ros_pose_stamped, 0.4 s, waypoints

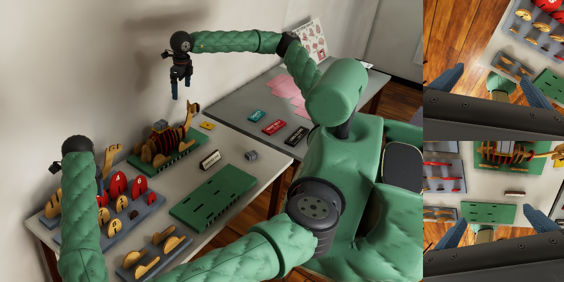R 714 -345 452, 0 0 -100, 0 -100 0, 110. L 718 305 384, 0 0 -100, 0 -100 0, 110. Base. Camera 75 1003 1296, 28 -76 -59, -93 -37 4
right_pose: {position: {x: 0.7137, y: -0.3449, z: 0.4525}, orientation: {x: -1.000, y: 0.000, z: 0.001, w: 0.001}}
right_gripper: {position: 0.1100}
left_pose: {position: {x: 0.7185, y: 0.3051, z: 0.3836}, orientation: {x: -1.000, y: 0.000, z: 0.001, w: 0.001}}
left_gripper: {position: 0.1100}
base: {forward: 0.0000, left: 0.0000, turn_left: 0.000}

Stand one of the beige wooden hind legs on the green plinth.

right_pose: {position: {x: 0.7147, y: -0.3401, z: 0.4532}, orientation: {x: -1.000, y: 0.000, z: 0.001, w: 0.000}}
left_pose: {position: {x: 0.7193, y: 0.3094, z: 0.3817}, orientation: {x: -1.000, y: 0.000, z: 0.001, w: 0.000}}
base: {forward: 0.0323, left: 0.1010, turn_left: -0.060}
